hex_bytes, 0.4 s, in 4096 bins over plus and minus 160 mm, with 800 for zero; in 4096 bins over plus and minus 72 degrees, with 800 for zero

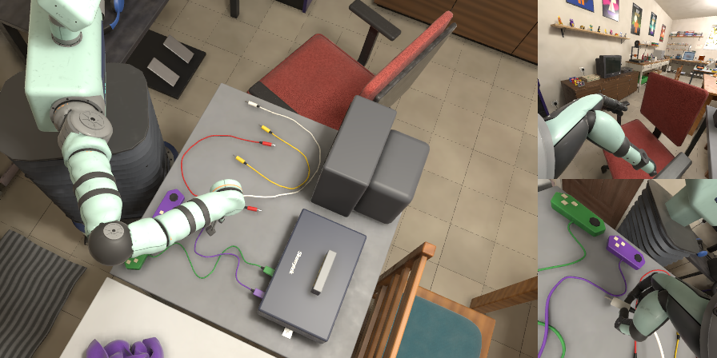R -84 1253 411, 22 95 -20, -71 30 63, 2, tips 14 28 90, 15 48 91, 5 38 53. L -65 1069 1092, 45 65 -61, -82 3 -57, 81, tips 13 10 103, 18 -89 104, 3 -89 105. Base. Camera 1305, 5 92 39, 100 -5 0

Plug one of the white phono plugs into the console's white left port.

8375DF89C91574950FFFF800800800800800800800800800800800800800800800000800800800800800800800800800800800800
